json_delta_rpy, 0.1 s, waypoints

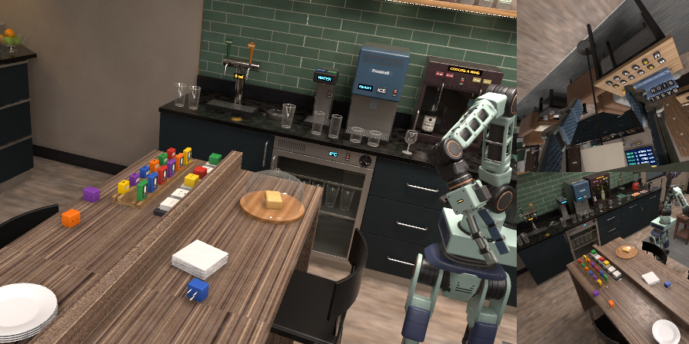R 514 -108 254, 39 58 -71, -83 56 -1, 74. Base. Camera 1690 -558 842, -91 -14 -39, -21 97 12

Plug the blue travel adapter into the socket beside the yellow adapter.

{"arm": {"position": {"x": -0.4, "y": -0.6, "z": 1.4}, "rotation": {"roll": -0.1, "pitch": -0.1, "yaw": 0.1}}, "base": {"forward": 62.1, "left": -0.6, "turn_left": -4.8}}
